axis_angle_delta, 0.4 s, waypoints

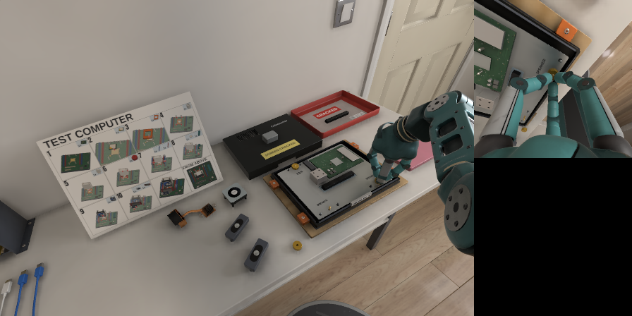R 408 35 55, 0 0 -100, -68 -73 0, 7, tips 0 -11 153, 10 6 153, -10 6 153. Base. Camera -113 183 559, 65 36 -67, 37 -92 -13

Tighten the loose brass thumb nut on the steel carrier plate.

position: 0.2 0.0 0.1; rotation: 0.00 -0.01 1.00 52.6; gripper: 0.5; thumb: 0.0 0.0 0.0; index: 0.0 -0.1 0.0; middle: 0.1 0.0 0.0
base: 0.0 0.0 0.0
